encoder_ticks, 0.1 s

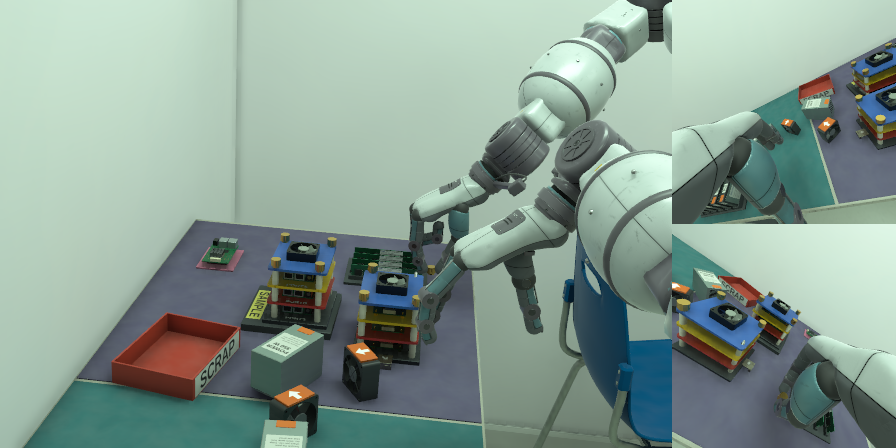R joints 23 111 -14 130 44 -43 85, 591 -466 77, 4 0 -100, 97 -26 4, 2, tips 22 42 153, 24 73 155, 9 56 78. L joints 119 29 -83 123 54 -97 90, 640 -49 179, 0 0 -100, -100 0 0, 119, tips 22 14 152, 30 -130 154, 6 -130 154. Torso joints 367. Camera 1000 914 695, -16 -92 -36, -99 15 5
2304,3310,1888,3522,2554,1560,3010,2,22,42,153,24,73,155,9,56,78,3406,2377,1106,3449,2663,939,3067,119,22,14,152,30,-130,154,6,-130,154,367

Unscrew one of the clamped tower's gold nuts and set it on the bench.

2257,3260,1913,3513,2501,1537,3013,0,23,48,151,25,65,153,9,56,78,3407,2378,1107,3449,2664,938,3067,119,22,14,152,30,-130,154,6,-130,154,367
